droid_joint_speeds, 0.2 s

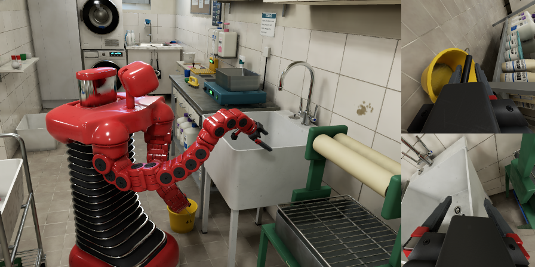R joints -6 34 -13 13 29 -33 31, 650 270 903, 37 72 -58, 50 -68 -53, 80. L joints 118 -10 -19 25 -38 -3 68, 4 511 244, -49 68 -54, 4 64 76, 31. Torso joints 250. Camera 1031 -1070 1448, -45 82 -36, 87 49 4

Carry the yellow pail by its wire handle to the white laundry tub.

[0.00, 0.00, 0.00, 0.00, 0.00, 0.00, 0.00, 0.00, 0.05, 0.04, -0.04, -0.06, -0.39, 0.08, -0.34, 0.61, 0.000]
